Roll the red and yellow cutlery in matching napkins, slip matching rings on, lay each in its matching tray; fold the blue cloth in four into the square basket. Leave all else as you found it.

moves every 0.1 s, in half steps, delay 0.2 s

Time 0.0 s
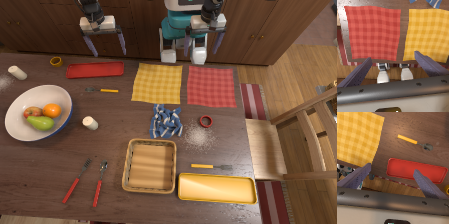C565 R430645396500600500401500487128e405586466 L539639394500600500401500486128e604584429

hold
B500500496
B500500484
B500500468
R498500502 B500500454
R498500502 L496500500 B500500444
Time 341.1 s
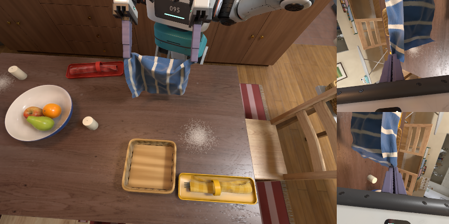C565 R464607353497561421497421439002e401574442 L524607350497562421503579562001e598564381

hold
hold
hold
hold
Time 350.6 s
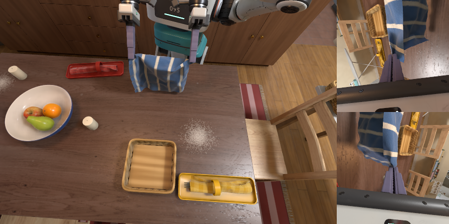C565 R464623367497571430497430429002e397577446 L526622365497571430503570571001e595565380

R500518490504500500500 L500518490504500500500e504508496
R501518486504500500500 L499518486504500500500
R499516486504500500500 L501516486504500500500
R499516484504500498500 L501516484504500500500
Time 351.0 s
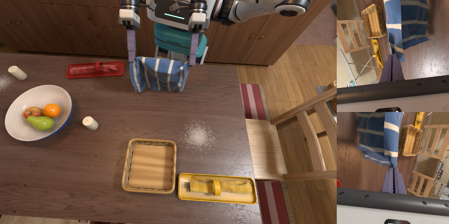C565 R463627367497573432497432427002e397579444 L526627364497574432503568574001e595567378

R501518482504500498500 L499518482504500500500
R499518480504500500500 L499518480504500500500
R499518478504500500500e509500486 L499518478504500500500
R499518476506500500500 L499518476504500500500
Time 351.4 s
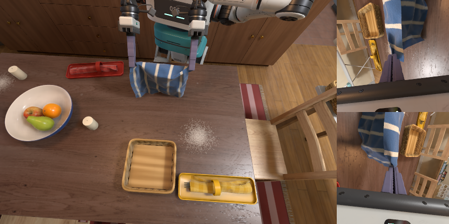C565 R463631363498576435497435424002e397580441 L526631361497576435503565576001e597570376

R501518476506500500500 L499518476506500500500
R499518476504500500500 L499518476506500500500
R499518476504500500500 L499518476504500500500
R499518476504500498500 L499518476504500500500
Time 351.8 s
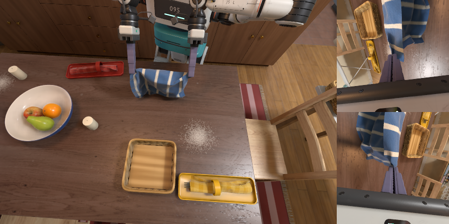C565 R463635358498579438497438421002e399581437 L526635356497578438503562578001e598574374

R499518476504500500500 L499518476506500500500
R499518476504500500500 L499518476504500500500
R499518476506500500500 L499518476504500500500
R499518476506500500500 L499518476506500500500
